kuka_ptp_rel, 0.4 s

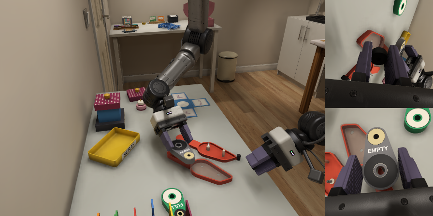R joints -27 12 -6 105 64 -58 97, 254 -133 86, 29 76 -58, 93 -36 -1, 55. L joints -26 30 -43 110 -20 -17 110, 204 78 85, 60 -56 -57, 37 -44 82, 22. Torso joints 654. Base. Camera 703 209 519, -65 -58 -49, -65 76 -3

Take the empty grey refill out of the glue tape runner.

R: PTP_REL {A1 5.54, A2 -4.35, A3 4.59, A4 -4.57, A5 -4.33, A6 5.38, A7 7.78}
R: GRIP(44.6)
L: PTP_REL {A1 -0.07, A2 0.00, A3 0.00, A4 0.06, A5 -0.02, A6 -0.03, A7 -0.01}
L: GRIP(0.0)
